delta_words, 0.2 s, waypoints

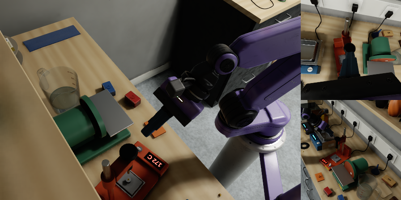R 32 483 283, -61 72 -33, -70 -29 66, 0. Camera 763, 6 79 60, 100 -7 0

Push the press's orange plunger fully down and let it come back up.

R left 2 down 2 near 1 tipleft 1
